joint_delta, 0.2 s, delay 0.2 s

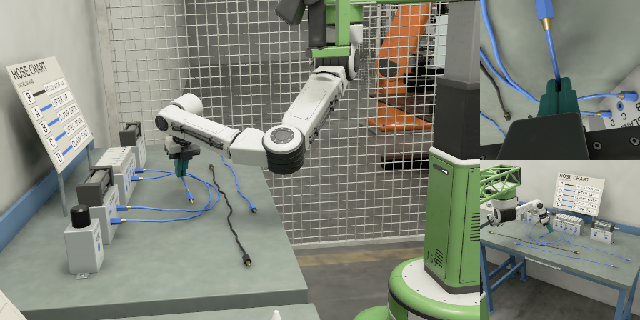R joints -56 60 82 103 -74 -82 -150, 793 -75 77, 13 -40 -91, 95 31 0, 5. Torso joints 437. Base. Camera 778 1366 503, -11 -96 -27, -99 13 -4

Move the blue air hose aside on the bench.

R574546516434514455529495 B500500500
